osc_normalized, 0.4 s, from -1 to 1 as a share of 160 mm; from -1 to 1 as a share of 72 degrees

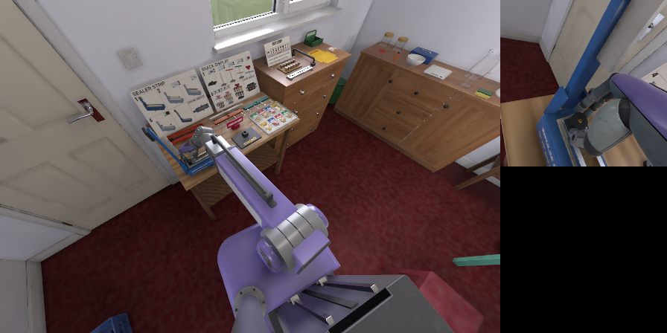R 635 217 89, -5 11 -99, 61 79 5, 24, tips 15 26 122, 24 65 123, 6 67 123, -8 31 78, -18 32 70. Base. Camera 20 141 831, 49 -23 -84, -43 -90 0

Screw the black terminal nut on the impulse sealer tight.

[0.000, 0.000, 0.000, 0.002, 0.000, 0.010, 0.91, 0.012, 0.109, -0.041, -0.010, -0.064, -0.015, -0.006, -0.058, -0.024, 0.001, -0.008, -0.030, 0.015, -0.006, -0.043, 0.000, 0.000, 0.000]
